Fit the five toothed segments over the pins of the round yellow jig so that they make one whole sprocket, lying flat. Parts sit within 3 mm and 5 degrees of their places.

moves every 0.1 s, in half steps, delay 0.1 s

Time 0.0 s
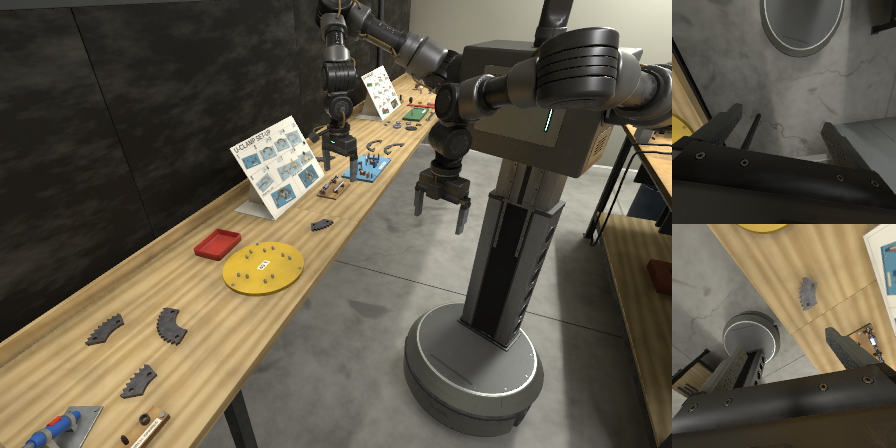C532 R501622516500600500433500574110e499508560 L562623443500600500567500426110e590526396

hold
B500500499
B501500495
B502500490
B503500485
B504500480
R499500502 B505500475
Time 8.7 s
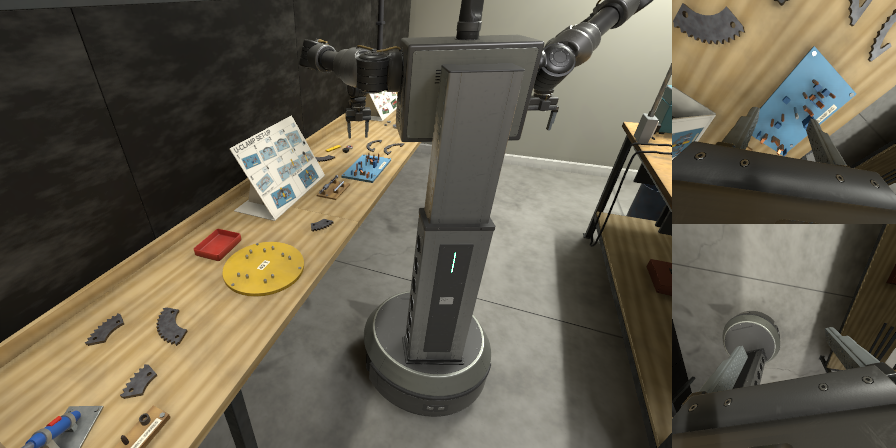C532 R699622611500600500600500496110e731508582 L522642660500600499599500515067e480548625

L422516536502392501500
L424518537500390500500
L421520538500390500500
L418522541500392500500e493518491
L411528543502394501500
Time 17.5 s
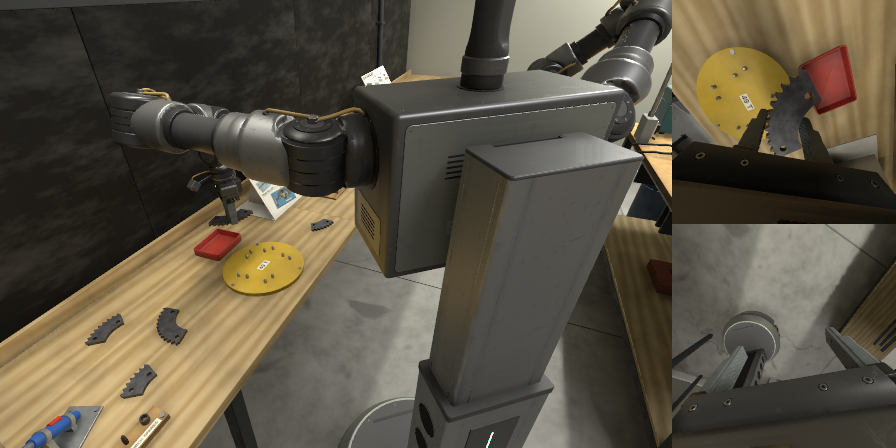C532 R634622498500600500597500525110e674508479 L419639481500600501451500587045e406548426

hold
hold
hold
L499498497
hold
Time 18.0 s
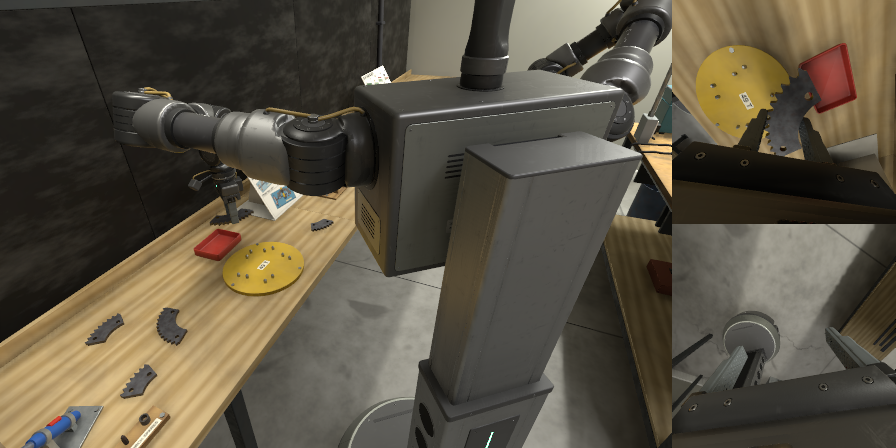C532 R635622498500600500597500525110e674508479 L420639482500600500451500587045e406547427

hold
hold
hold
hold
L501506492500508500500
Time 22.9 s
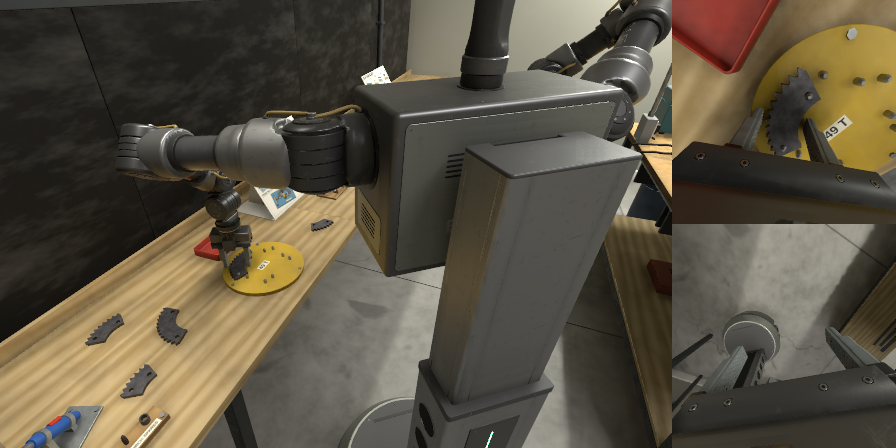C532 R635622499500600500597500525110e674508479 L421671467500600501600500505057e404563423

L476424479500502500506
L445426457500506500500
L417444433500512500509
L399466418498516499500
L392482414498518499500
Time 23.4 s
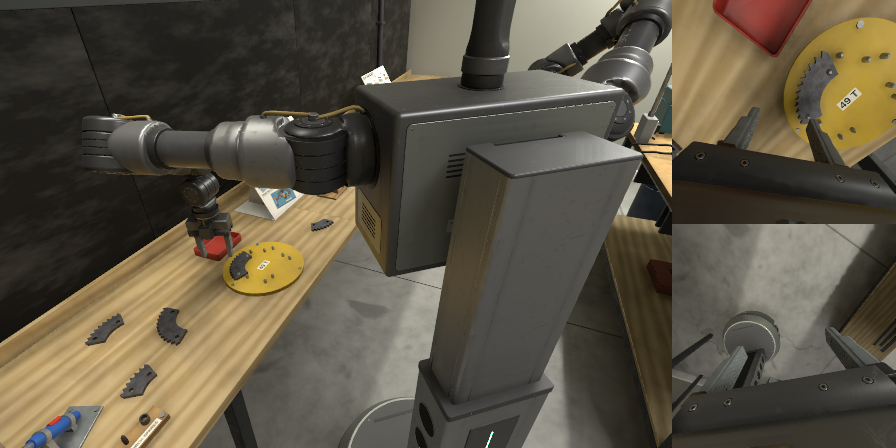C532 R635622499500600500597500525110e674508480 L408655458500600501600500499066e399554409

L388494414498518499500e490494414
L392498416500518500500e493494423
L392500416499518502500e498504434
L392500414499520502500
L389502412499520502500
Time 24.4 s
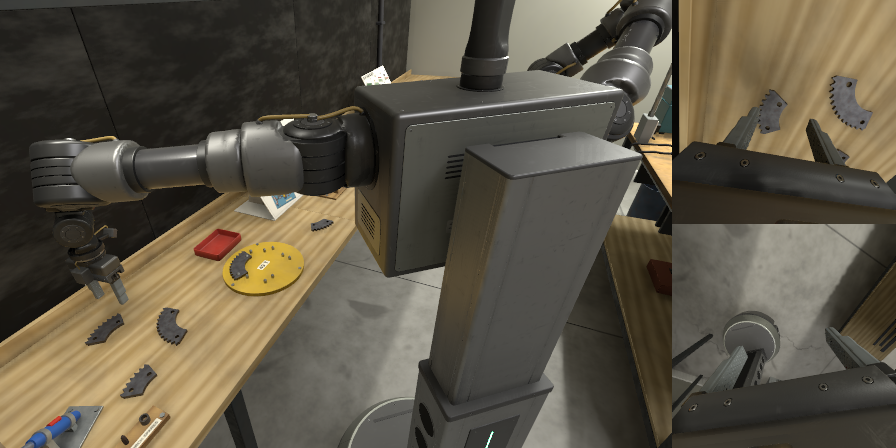C532 R635622499500600500597500525110e674508479 L354656415501600500595499469066e396556381

L462544474
L486540491
L498524499
L502510501
L502500501500500500500
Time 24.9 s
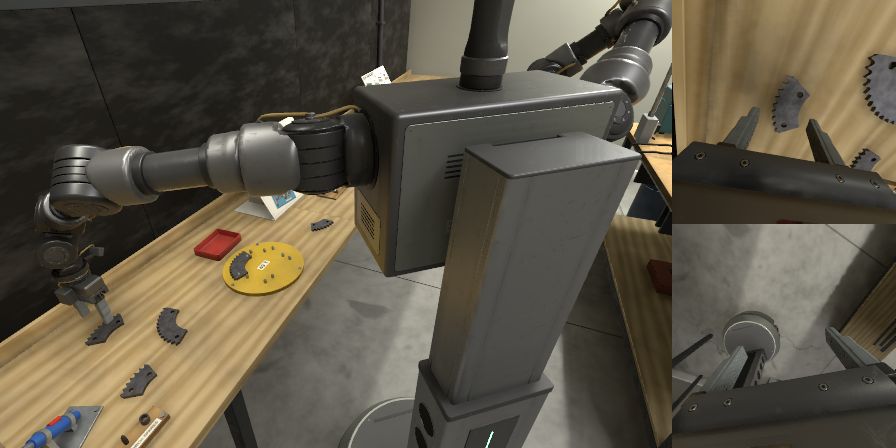C532 R634622499500600500597500525110e674508479 L347665410500600500595500468066e396561388

hold
hold
hold
L504514499
L507526498
L507538498
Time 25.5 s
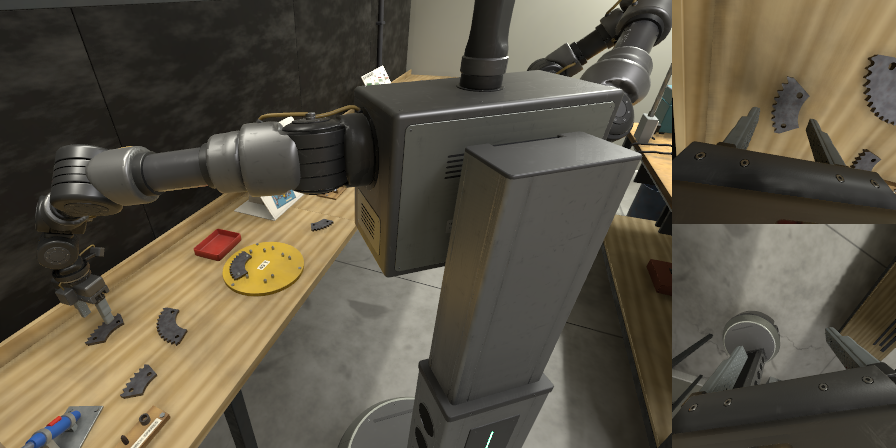C532 R635622499500600500597500525110e674508479 L347666410500600500595500468066e396562388

L503542499499502502500
L502538501
L500528500
hold
L500504500
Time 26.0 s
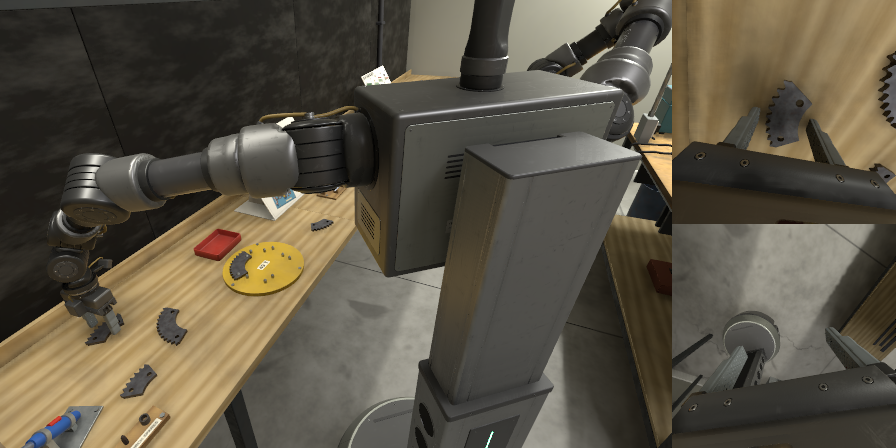C532 R634622499500600500597500525110e674508479 L348675410500600500594500467066e397567391

hold
hold
L500500500500500500460
L500498500500500500460
L500498500500500500460
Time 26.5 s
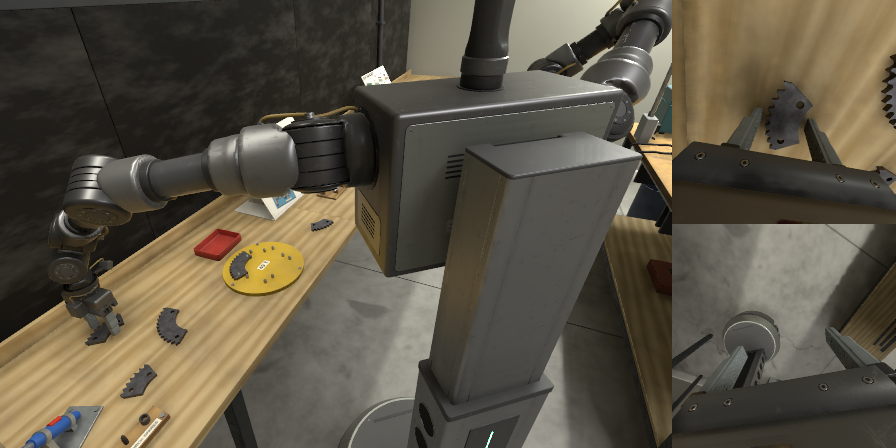C532 R635622499500600500597500525110e674508479 L348676410500600500594500467053e397568392

L500500500500500500460
L500500500500500500490
L500500500500500500490
L500492500500500500490
L500480500
L504456501500498500500
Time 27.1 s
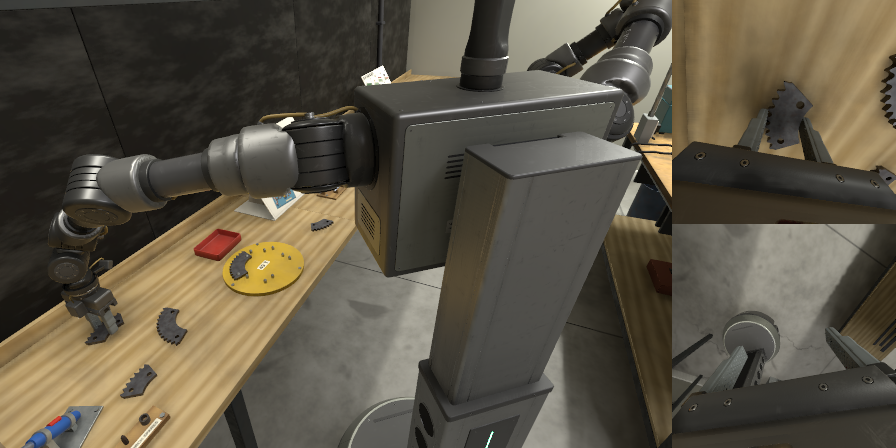C532 R634622499500600500597500525110e674508479 L348675410500600500594500467045e397568392

L513428505500494500500
L535414514500484500500
L568418530501470498500
L596438542501452498500
L612458550501436498500
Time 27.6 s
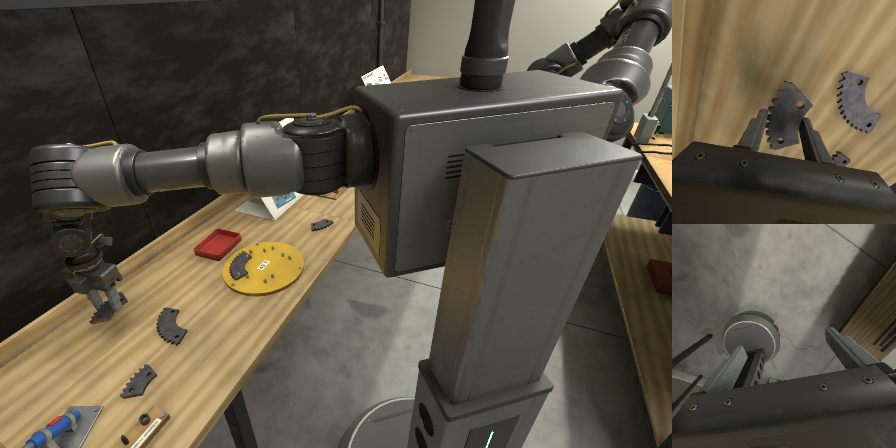C532 R635622499500600500597500525110e674508479 L357658414500600500598500482045e396557380

L619478554500426500500
L622490557500422500500
L624496556501422498500
L624498556501422498500
L625500554501422498500
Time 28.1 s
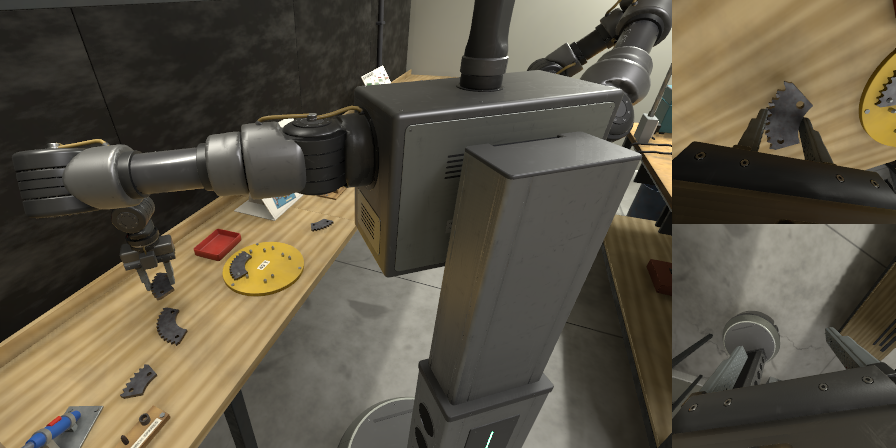C532 R635622499500600500597500525110e674508479 L387654427499600500590501544045e396555374

L623500556501420498500
L623502556501420498500e498504573
L623502556501422498500e501504587
L619508552500430500500e506510597
L616516551500442500500e511514603
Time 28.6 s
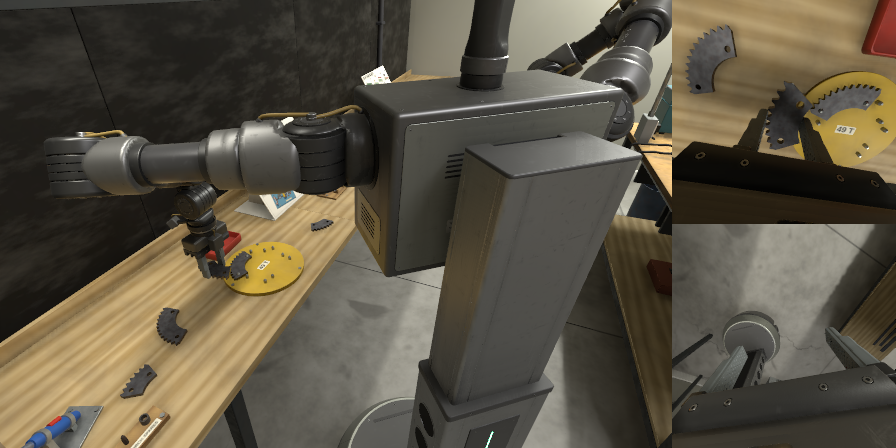C532 R634622499500600500597500525110e674508479 L418654441499600500542500591045e396556390

L597530543501460498500
L570544531501478498500
L543548517501490498500
L519542507500496500500
L504528501
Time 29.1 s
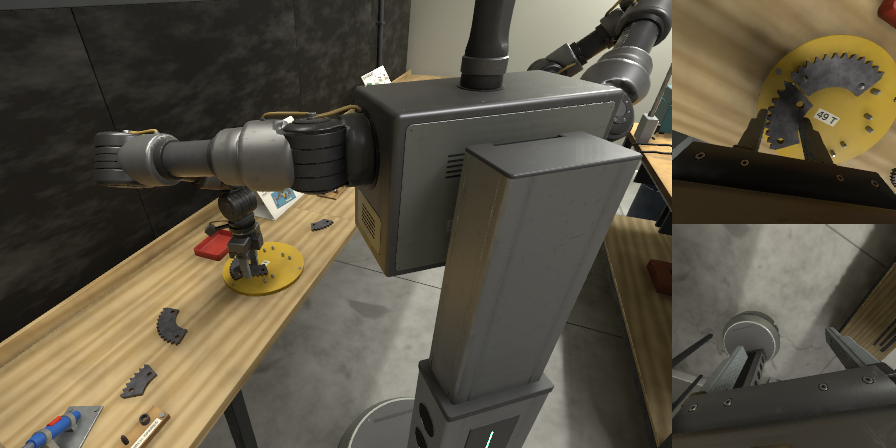C532 R635622499500600500597500525110e674508479 L437664449500600500518500598045e400562411

L500514500
hold
hold
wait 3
L499498497
hold
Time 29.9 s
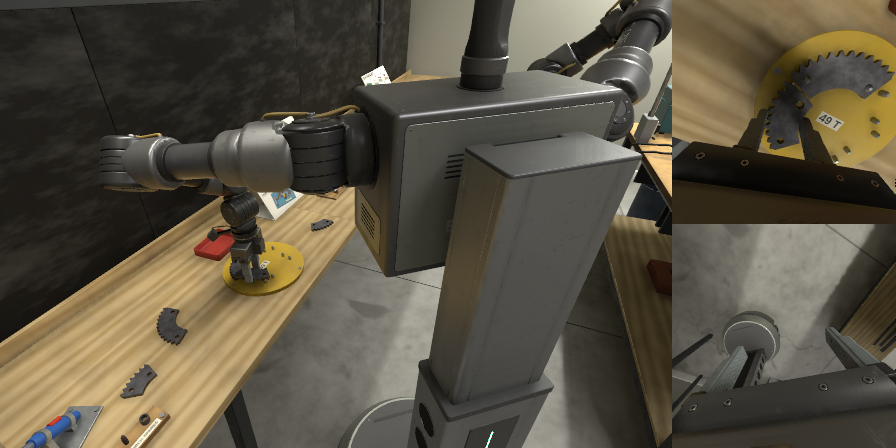C532 R635622499500600500597500525110e674508479 L437667449500600500518500598045e401565412

hold
hold
L500506500
L498512499500502500500
L499518497
L501518498
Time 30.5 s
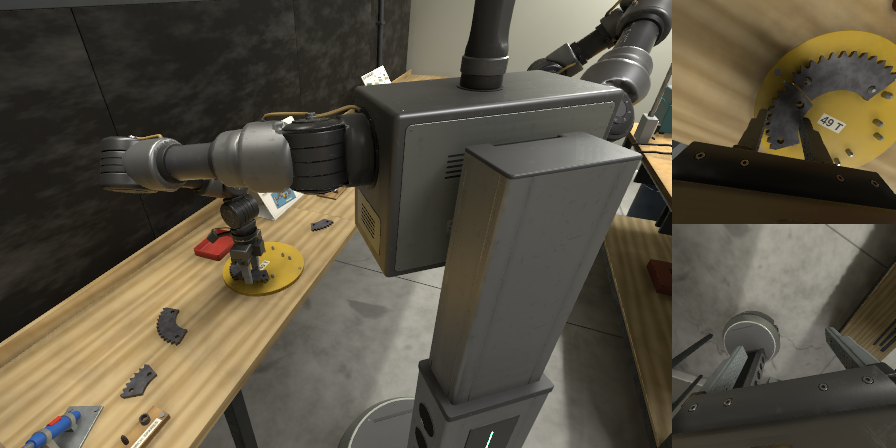C532 R635622499500600500597500525110e674508479 L436668449500600500519500598045e401565412

L500518500
L500516500
hold
L501504498
hold
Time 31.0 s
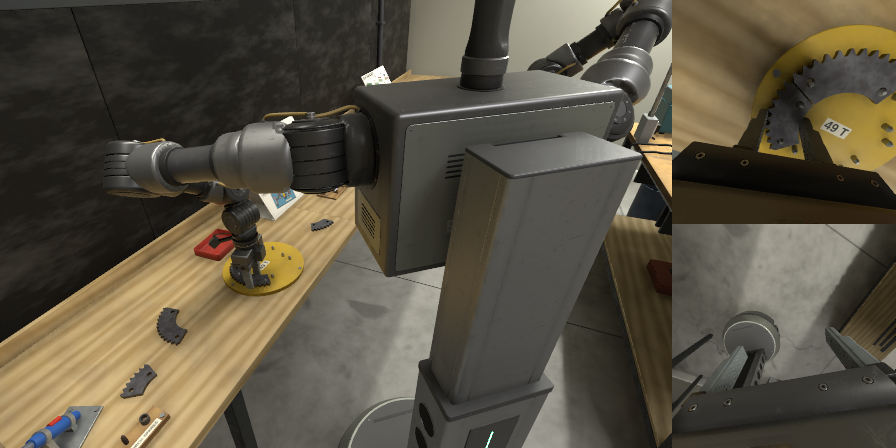C532 R635622499500600500597500525110e674508479 L437672449500600500519500598045e401568413

hold
hold
L498500499498500499511
hold
hold
hold
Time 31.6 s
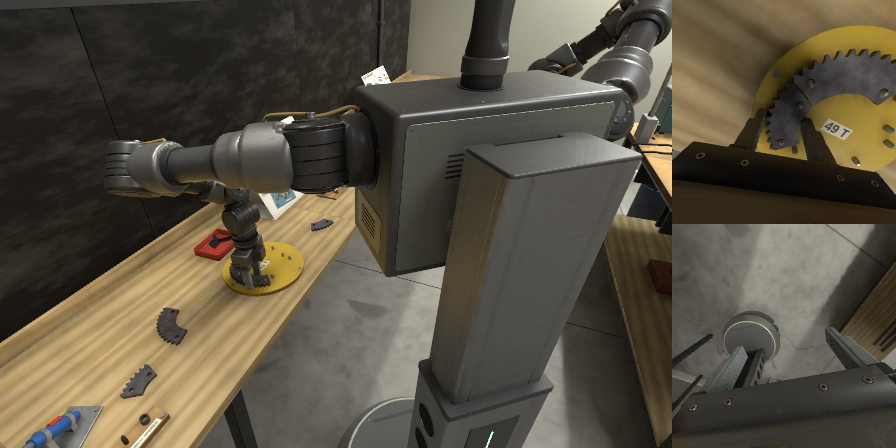C532 R635622499500600500597500525110e674508479 L436673449500600499519501598056e402568413

hold
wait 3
L500486500
L499468497
L493442489500502500500
L485426471500510500507e480454453
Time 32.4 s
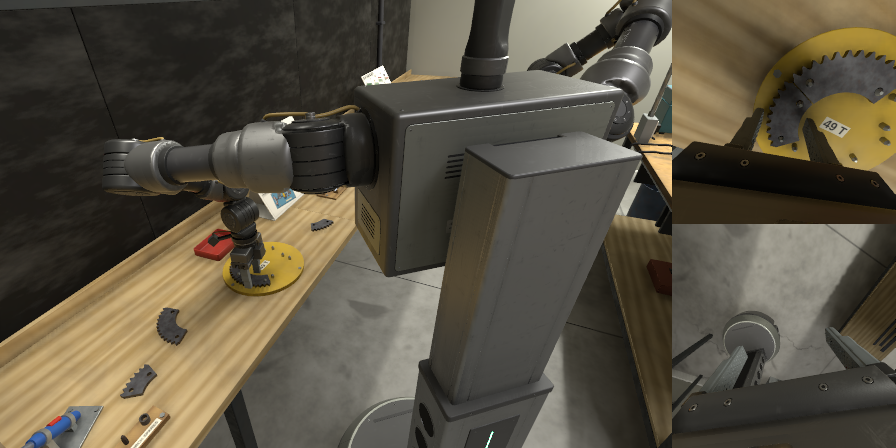C532 R635622499500600500597500525110e674508479 L436670449500600500519501598056e401566412

L464430441500528500500e475450415
L444448411500546500510
L430468391500564500500
L426482385500576500500
L426494385500582500500
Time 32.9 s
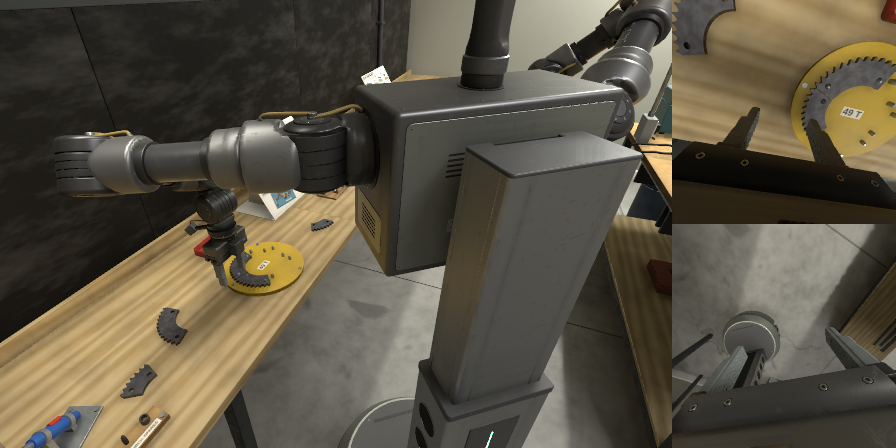C532 R635622499500600500597500525110e674508480 L426655433500600500547500588066e396557389

L428498386500584500500
L428500384498584499500
L426500385500584500500e542490373
L426502385500584500500e546492387
L426504385500582500500e547492402
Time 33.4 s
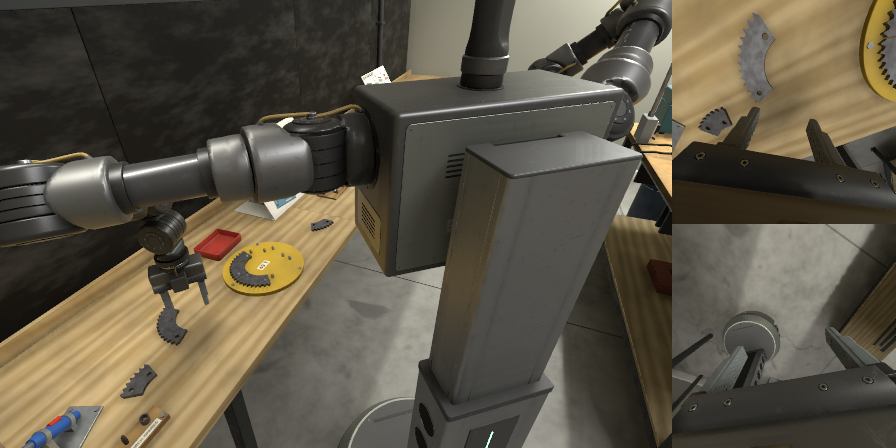C532 R635622499500600500597500525110e674508479 L407654404501600500593500535066e402553352

L428510386500574500500
L433516396500562500500
L444528413499542502500
L455538434499524502500
L475542464
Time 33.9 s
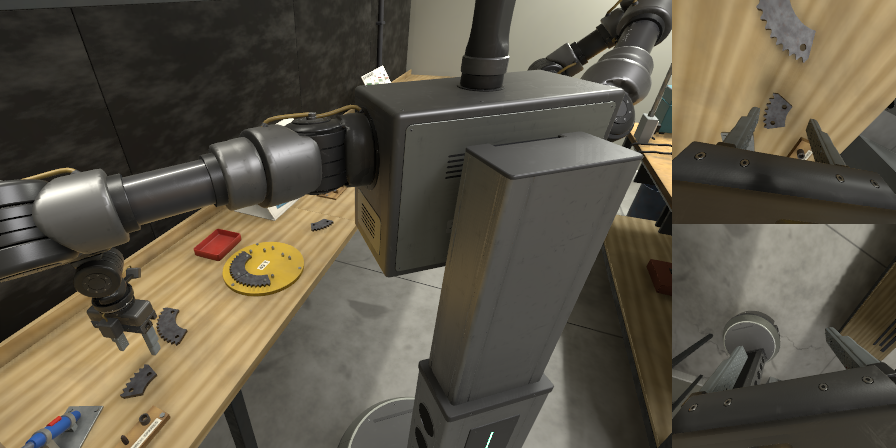C532 R635622498500600500597500525110e674508479 L389658377501600500598499479066e411551334

L490538486500504500500e492516510
L498524499
hold
L502500501
L502500501
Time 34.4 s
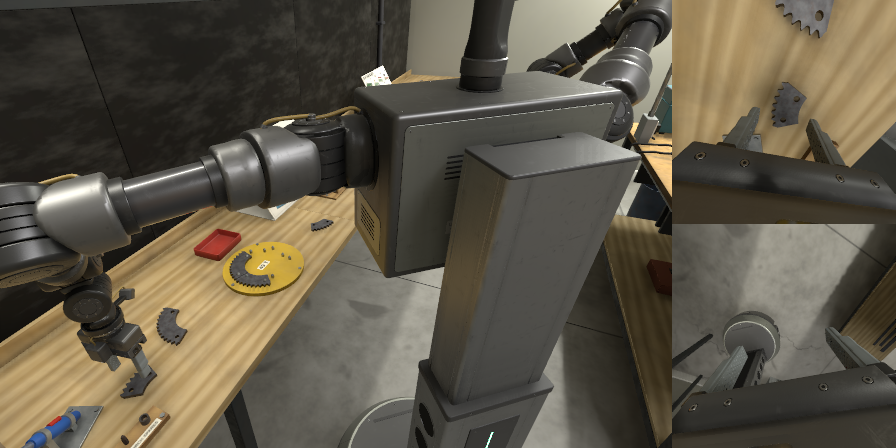C532 R634622499500600500597500525110e674508479 L386665372501600500597499475066e410553335

hold
hold
hold
L504512501
L506526500
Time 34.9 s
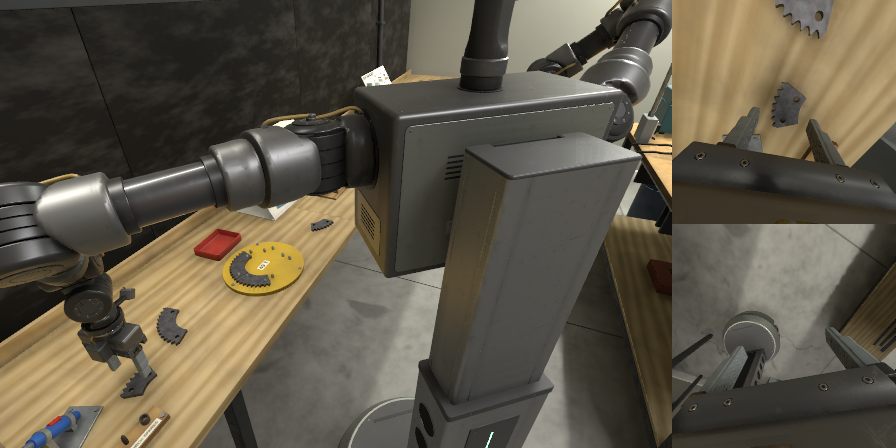C532 R635622499500600500597500525110e674508479 L386665372501600500597499475066e410553335

L506536500501500503500
L502540501
L500536500
L500526500
L500512500
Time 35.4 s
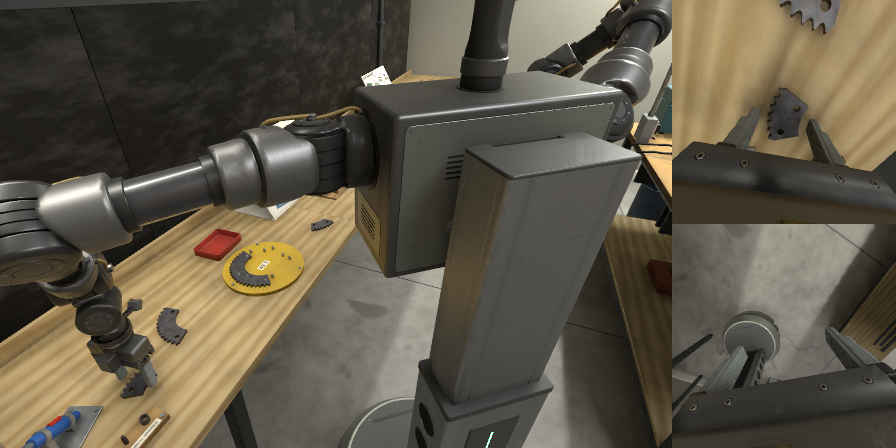C532 R635622499500600500597500525110e674508479 L387674372500600500597500475066e407555340

L500504500
hold
hold
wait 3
L501500503
hold
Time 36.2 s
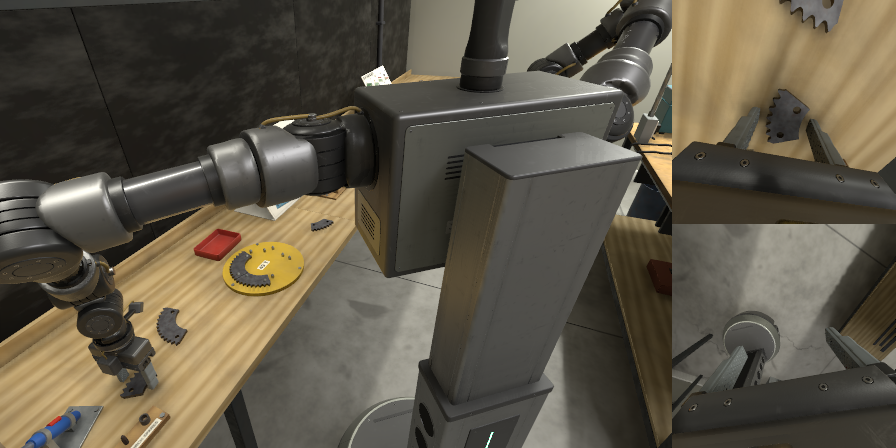C532 R635622499500600500597500525110e674508479 L387675372500600500597500475066e407555341

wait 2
L500500500500500500460
L501500498500500500460
L500500500500500500460
L500500500500500500460
L500500500500500500460
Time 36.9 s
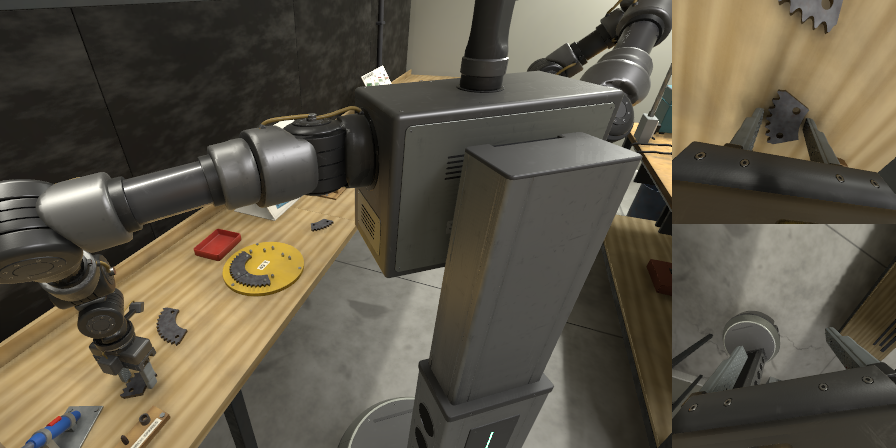C532 R635622499500600500597500525110e674508479 L387676373500600500597500475049e406555341

L500500500500500500490
L500498500500500500490
L500486500500500500490
L502468501
L504440506500502500500
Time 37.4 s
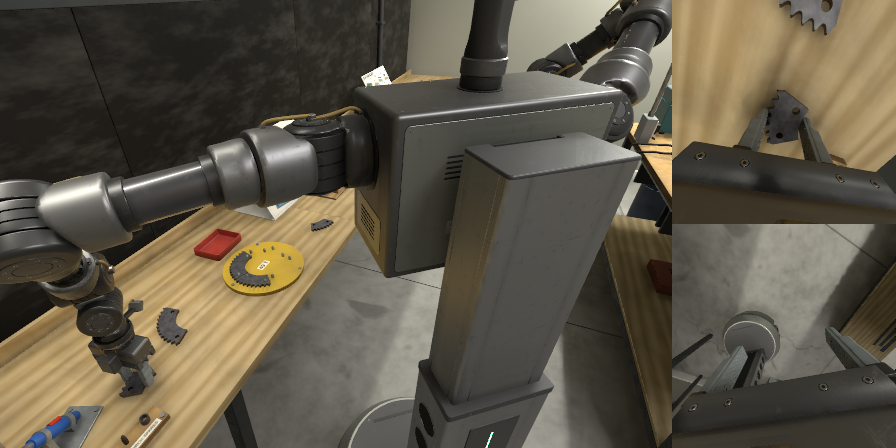C532 R634622499500600500597500525110e674508479 L387674373500600500597500475045e407555341

L509418518500504500500
L519412549500508500500
L532422579498514499500e493492513
L541444606498522499500
L545466620500526500500
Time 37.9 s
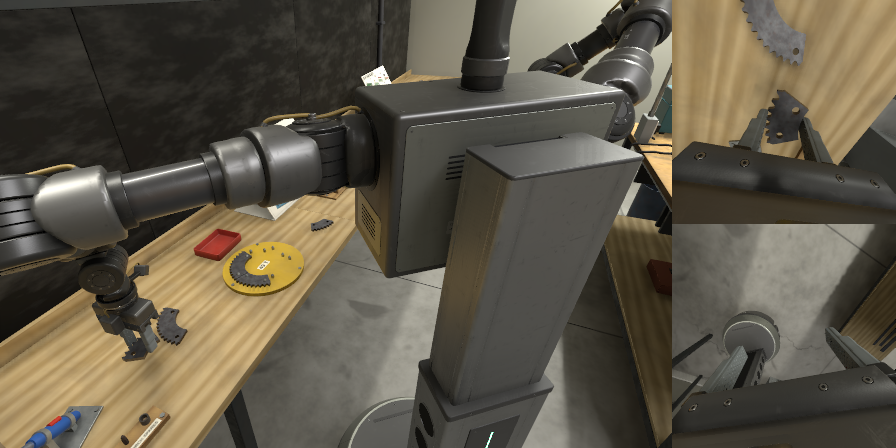C532 R635622498500600500597500525110e674508479 L392655384500600500595500468045e409550336

L548484625500530500500
L550494623500532500500
L550498623500534500500
L550498623500534500500
L548498625501534498500
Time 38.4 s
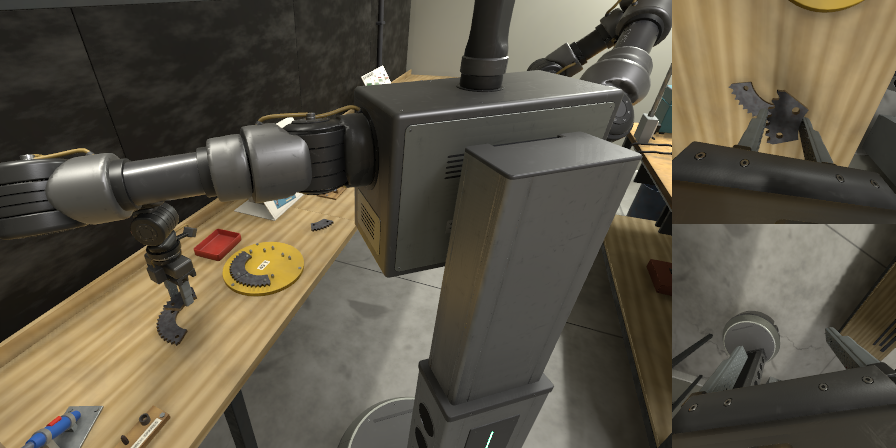C532 R634622499500600500597500525110e674508479 L404652415499600500582501443045e399553359

L548498625501534498500
L549498625500532500500e491510635
L550498623500532500500e501508636
L548498623500534500500e511506633
L549500621500534500500e520508630
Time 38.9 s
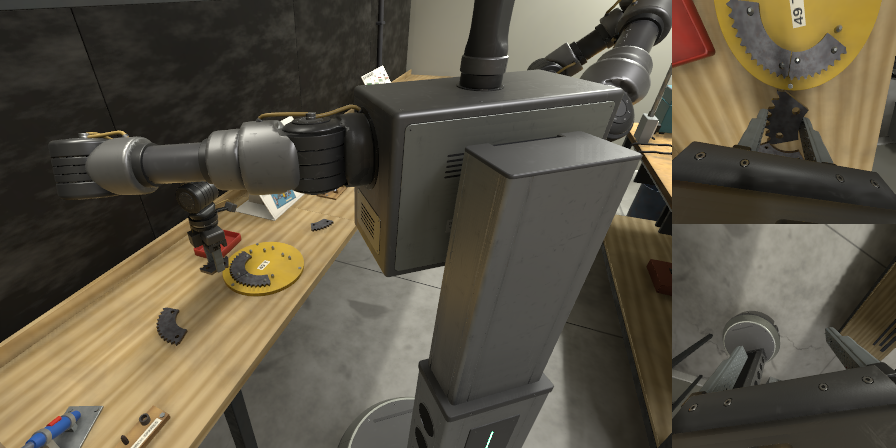C532 R634622499500600500597500525110e674508479 L417652446500600500563500422045e396557392

L549502621502532501500e530506631
L547506620502528501500
L546516618502524501500
L545528609500518500500
L534544584500510500500
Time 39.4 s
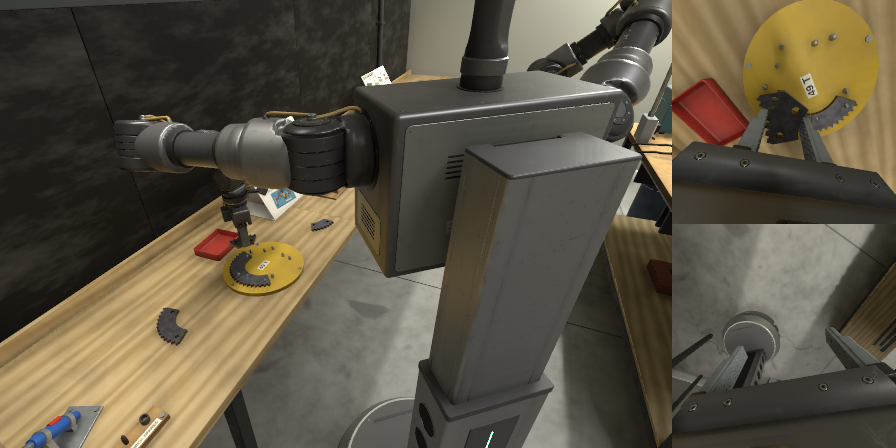C532 R635622499500600500597500525110e674508479 L429655476500600500541500409045e404559424

L521552554502504501500
L509552524
L500538506502500501500
L497522497
L499508497
